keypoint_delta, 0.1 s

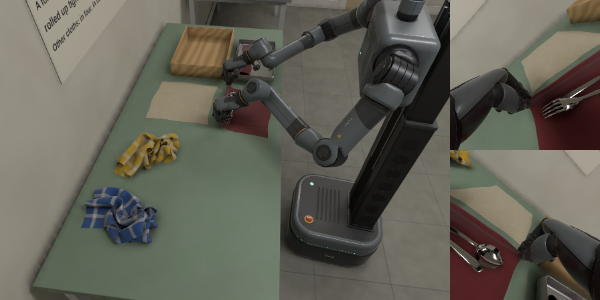R 23 915 1281, -18 98 2, -97 -18 14, 0, tips 16 38 125, 24 50 125, 6 49 125, -14 43 56. L -12 914 1026, -18 98 2, 97 18 -13, 0, tips 16 -41 124, 24 -54 126, 6 -42 122, -14 -43 56. Base. Camera 963, 1 73 68, 100 -1 0

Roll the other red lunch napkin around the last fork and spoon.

R504499500497501500497500500t504531486i499484494m500487492r500499500 L504499499497501502497500502t504472488i499518492m500508495r500500500 B500500500
